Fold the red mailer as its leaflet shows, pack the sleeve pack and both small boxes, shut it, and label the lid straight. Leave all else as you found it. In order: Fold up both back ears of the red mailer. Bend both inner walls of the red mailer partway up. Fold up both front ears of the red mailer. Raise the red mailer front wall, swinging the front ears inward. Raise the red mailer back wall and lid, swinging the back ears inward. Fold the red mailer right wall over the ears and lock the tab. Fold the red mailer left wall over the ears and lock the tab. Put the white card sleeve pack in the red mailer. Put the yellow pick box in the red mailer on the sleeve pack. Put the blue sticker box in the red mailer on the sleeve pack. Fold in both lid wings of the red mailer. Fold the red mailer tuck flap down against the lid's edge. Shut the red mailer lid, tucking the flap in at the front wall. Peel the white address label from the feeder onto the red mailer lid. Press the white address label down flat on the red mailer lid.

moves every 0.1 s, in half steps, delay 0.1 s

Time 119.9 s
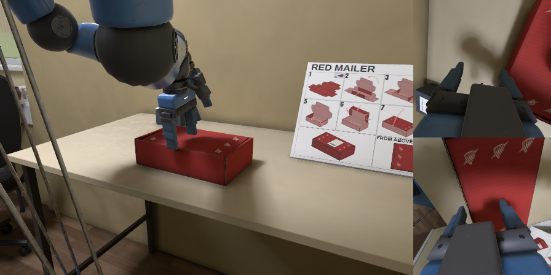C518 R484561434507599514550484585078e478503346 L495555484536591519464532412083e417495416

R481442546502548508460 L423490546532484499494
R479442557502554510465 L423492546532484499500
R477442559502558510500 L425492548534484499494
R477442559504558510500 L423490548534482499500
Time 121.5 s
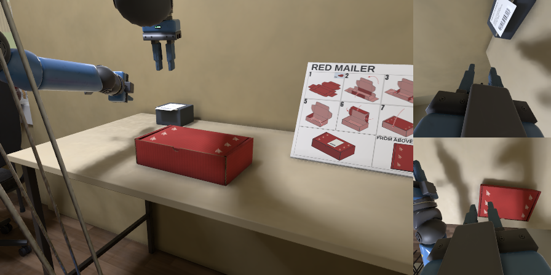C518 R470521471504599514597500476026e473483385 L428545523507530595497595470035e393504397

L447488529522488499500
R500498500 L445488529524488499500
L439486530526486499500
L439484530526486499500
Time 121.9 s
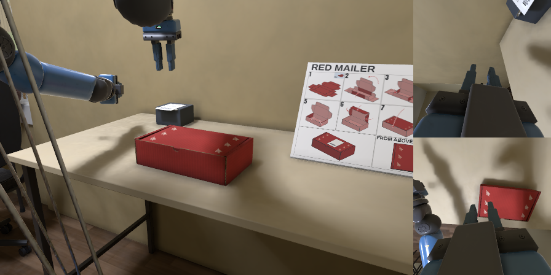C518 R470521471504599514597500476026e474483385 L416543529499513599499599487029e393503401

L460488519518492500497
hold
hold
hold
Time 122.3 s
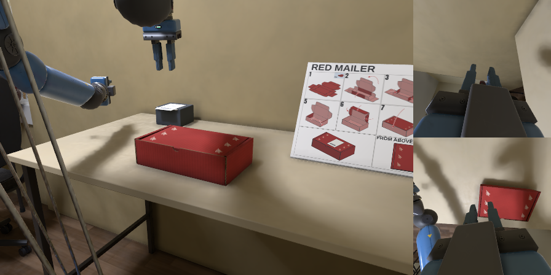C518 R470520471504599514597500476026e474483385 L407541533493500600500600500028e394502407

hold
L500500500
hold
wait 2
B500500496
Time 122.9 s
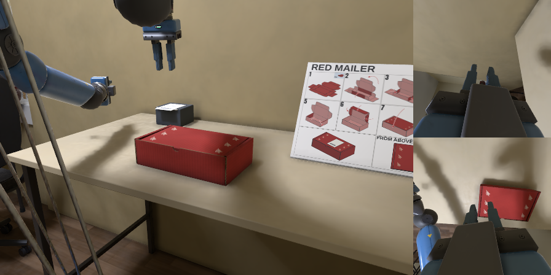C518 R470520471504599514597500476026e474483385 L407541533493500600500600500026e394502407

B499501484
B497502466
B495503451
B494503442
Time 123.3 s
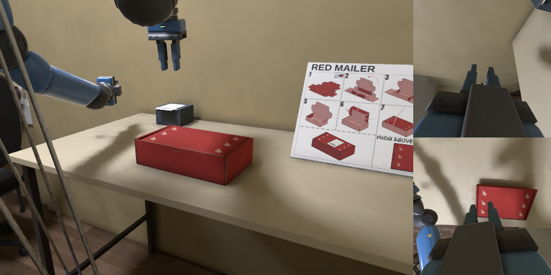C518 R476520468505599514596500471026e475483383 L417541534498500600500600500026e396502408

B493503439
B494503444
B495503455
B497502470
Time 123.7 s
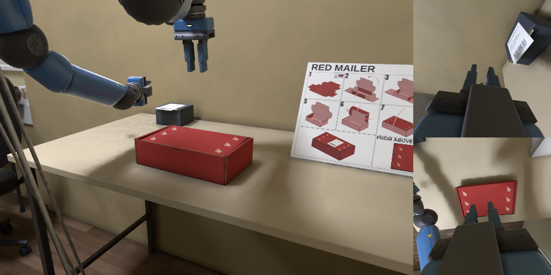C518 R495520455507599513589500455026e479483371 L448541530516500599500600500026e406502410

hold
hold
hold
R500500500
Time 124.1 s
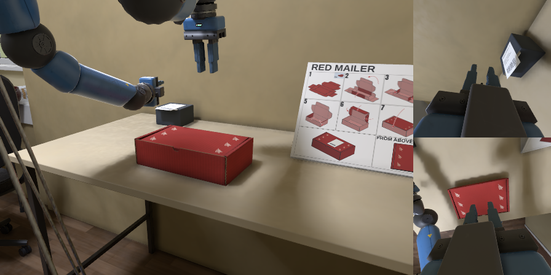C518 R500520451508599513587500450026e480483368 L457541528521500598500600500026e409502410

hold
hold
hold
hold
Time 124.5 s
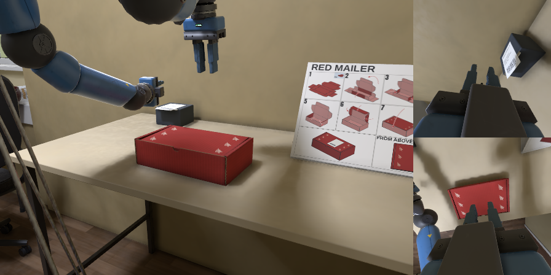C518 R500520451508599513587500450026e480483368 L457541528521500598500600500026e409502410

hold
R500504500 L500504500
R500516500e500518500 L500516500e500518500
R500532498e500536500 L500532500e500536498
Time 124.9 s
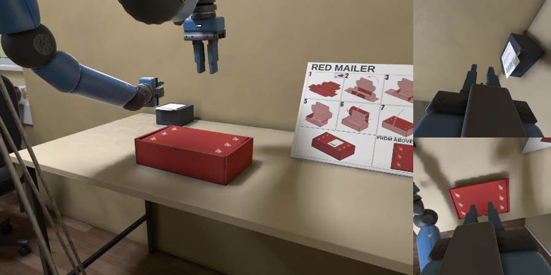C518 R500521451508599513587500450026e480483368 L457541528521500598500600500026e409502410

R500546500e500544500 L500546500e500544500
R500554502e500544498 L500552500e504540506
R500550500e500542498 L500550500e502540506
R500542498e500542498 L500542500e500540502
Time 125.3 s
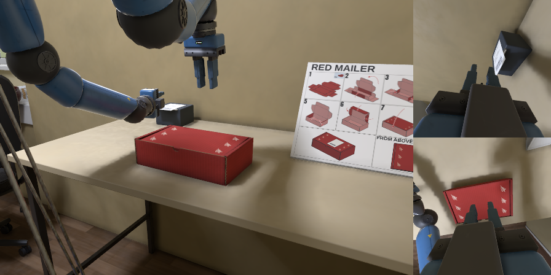C518 R500530451508599513587500450026e480492367 L457551528521500598500600500026e409510411

R500536498e500540500 L500536500e500540498
R500536498e500540500 L500536500e500540498
R500534500e500540502 L500534498e498542496
R500524500e500534504 L500524500e496540492
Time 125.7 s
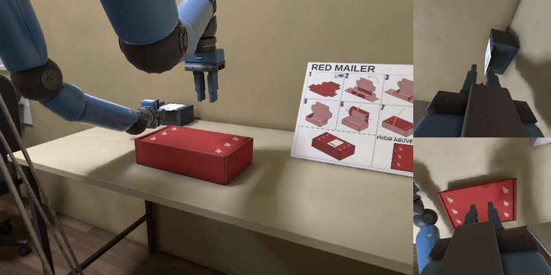C518 R500541451508599513587500450026e480501367 L457561528521500598500600500026e409519411

hold
hold
hold
hold
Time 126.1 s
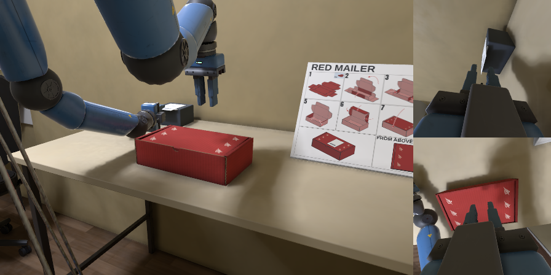C518 R500542451508599513587500450026e480505368 L457563528521500598500600500026e409524410

hold
L503506528
L505512556
L507508558
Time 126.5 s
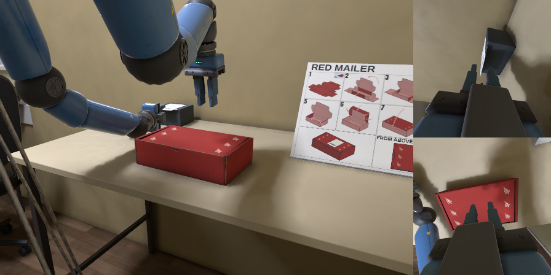C518 R500542450508599513587500450026e480505368 L457563530521500598500600500026e410524413

L507504542
R500500500 L502500520
L500496504
hold
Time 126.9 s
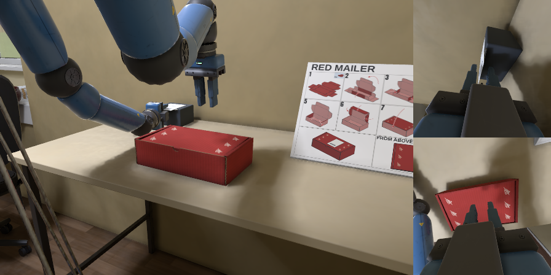C518 R500543451508599513587500450026e480505368 L459565540521500598500600500026e415520424

L500498500500502500494
hold
L500502500500500500500
hold
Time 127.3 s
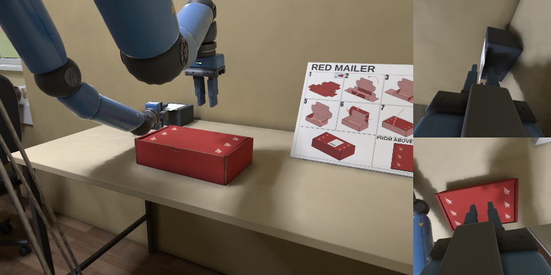C518 R500543451508599513587500450026e480505368 L459564540522500598500600500024e415520424

L500498498500500500494
hold
L500500500500500500496
hold
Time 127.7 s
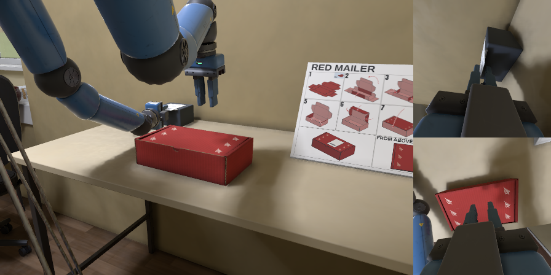C518 R500543451508599513587500450026e480505368 L459564539521500598500600500009e415520423

L500500500500500500497
hold
L500502498500500500497
hold
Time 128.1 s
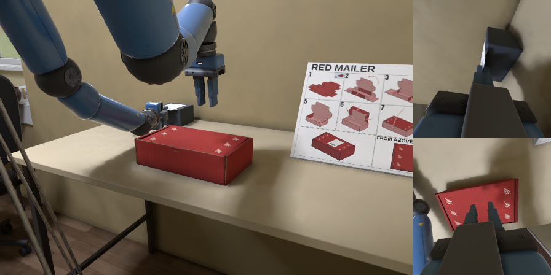C518 R500543451508599513587500450026e480505368 L459564540521500598500600500000e415520424

hold
L494500486
L487496474
L481492462
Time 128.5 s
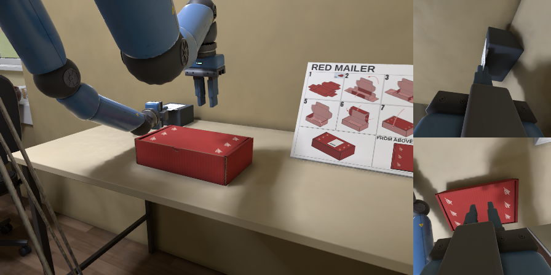C518 R500543451508599513587500450026e480505368 L458564538521500598500600500000e414520423

L483484466
L487472476
L494458488
L498450494
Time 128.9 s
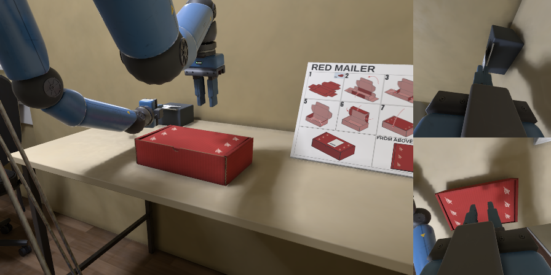C518 R500542450508599513587500450026e480505368 L455559532521500598500600500000e409524412

L500448498
L500464500
hold
hold
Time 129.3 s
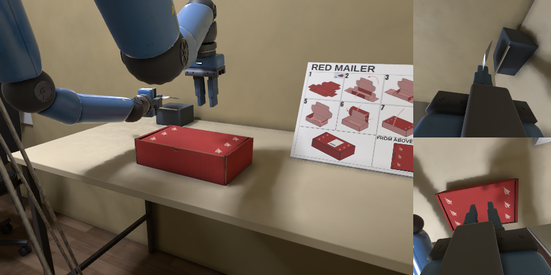C518 R500543451508599513587500450026e480505368 L455551532521500598500600500000e406525408

hold
hold
hold
R500510502 L515490458
